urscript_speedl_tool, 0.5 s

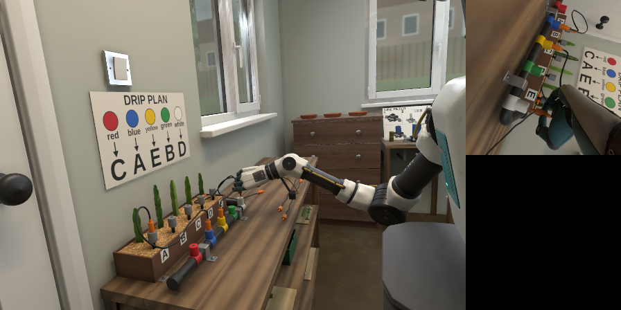R -8 311 997, -60 41 69, -77 -3 -64, 0, tips 18 36 106, 18 57 108, 7 45 63, -10 43 56, -22 42 51. Base. Camera 409, -1 18 98, 100 8 0

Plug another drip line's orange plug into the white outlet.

speedl(in_tool([0.025, -0.001, 0.010, -0.02, -0.01, 0.04]), a=5)
rq_move(255)
set_thumb([0.000, 0.000, 0.000])
set_index([0.000, 0.000, 0.000])
set_middle([0.000, 0.000, 0.000])
set_ring([0.000, 0.000, 0.000])
set_little([0.000, 0.000, 0.000])
set_base([0.000, 0.000, 0.000])
